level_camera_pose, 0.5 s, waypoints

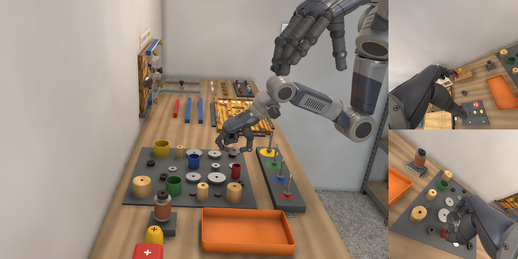R 137 463 871, -1 100 0, -100 -1 7, 19, tips 17 23 107, 17 69 108, 7 45 62, -10 42 56, -22 42 51. L 194 113 525, 0 100 0, 97 0 24, 96, tips 15 12 123, 21 -106 124, 4 -106 125, -13 -107 122, -28 -104 102. Base. Camera 574, 1 41 91, 100 -4 0
R534616468499600500400499507019t500500500i500500500m500500500r500500500l500500500 L548528381500600500597500524096t500500500i500500500m500500500r500500500l500500500 B500500500

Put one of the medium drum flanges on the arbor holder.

R573618469500600500400500493003t501504498i501494498r500499500l501500500
